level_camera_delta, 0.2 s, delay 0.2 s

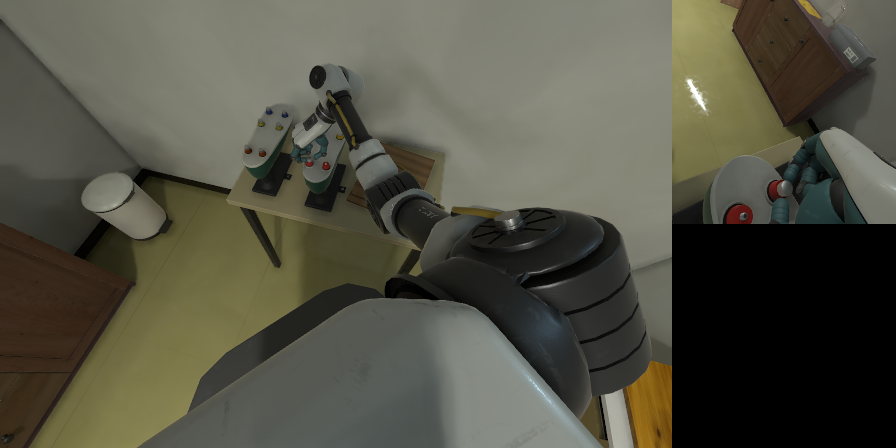R -73 593 533, 0 100 0, -94 0 -33, 8, tips 18 31 106, 18 64 108, 6 43 74, -10 40 66, -21 39 60. Base. Head -33 61. Camera 785, 0 88 48, 100 0 0

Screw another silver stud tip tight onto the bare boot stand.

R483502505500500500499t500500500i500499500m500500500l500500500 B500500500
